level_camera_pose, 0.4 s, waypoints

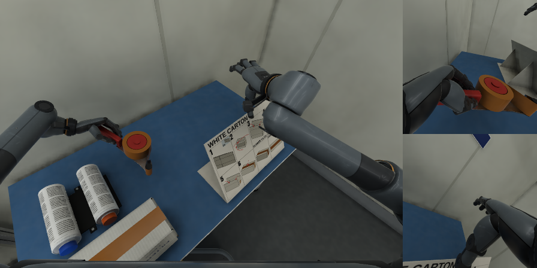R 132 355 450, -10 91 40, -23 -42 88, 96, tips 17 -37 106, 32 130 106, 6 131 108, -20 131 104. L -343 550 414, 64 72 -27, -39 0 -92, 16, tips 17 -30 124, 25 -62 125, 6 -62 124, -14 -63 121. Base. Head 0 52. Camera 1517, 0 78 62, 100 0 0
R533589363490591540477458588096t500500500i500500500m500500500r500500500 L414638353564572473461500408016t500500500i500500500m500500500r500500500 B500500500 E500500

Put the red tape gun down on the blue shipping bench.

Rt500499499i500500499 L414648353565571473461500408001t505465485i499521491m500512495r499503499 E500501
